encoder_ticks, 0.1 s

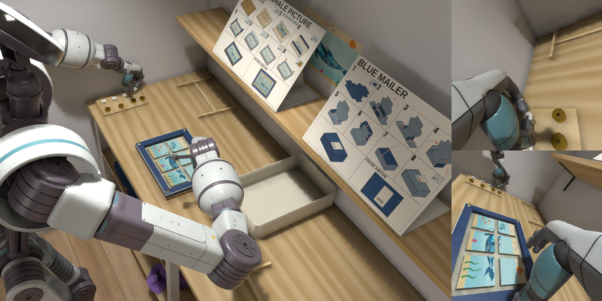R joints 67 31 -84 105 43 -42 22, 583 132 93, 7 15 -99, 50 85 16, 110, tips 22 -7 153, 34 123 155, 9 123 155. L joints 27 78 -42 81 48 -33 53, 577 757 34, 0 0 -100, -86 -51 0, 5, tips 24 -39 134, 27 -73 136, 9 -55 81. Torso joints 548. Base. Camera -26 -972 1342, 40 61 -68, 86 -51 5
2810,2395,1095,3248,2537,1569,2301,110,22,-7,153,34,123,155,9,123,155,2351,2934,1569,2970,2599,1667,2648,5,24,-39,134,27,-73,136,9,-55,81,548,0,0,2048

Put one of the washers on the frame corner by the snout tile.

2810,2396,1095,3248,2537,1569,2301,110,22,-7,153,33,123,154,9,123,155,2349,2932,1574,2992,2575,1649,2674,0,24,-42,132,28,-70,134,9,-55,81,548,0,0,2048
